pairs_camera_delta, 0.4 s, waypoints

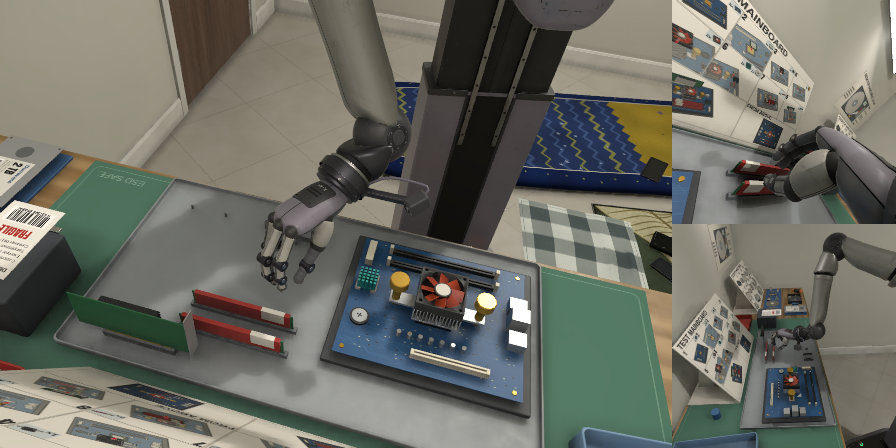R -54 61 583, -27 89 36, -72 6 -69, 17, tips 13 25 105, 20 54 105, 5 54 105, -8 34 56. Base. Camera 1361, 6 -69 -73

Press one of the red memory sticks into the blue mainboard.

position x=-46 y=+9 z=+8 rotation rx=+16.9 ry=-19.6 rz=-17.2 grip=-1 thumb thumb_x=+0 thumb_y=+0 thumb_z=+0 index index_x=+0 index_y=-1 index_z=+0 middle middle_x=+0 middle_y=+0 middle_z=+0 ring ring_x=+0 ring_y=+0 ring_z=+0 | base forward=+0 left=+0 turn_left=+0.0
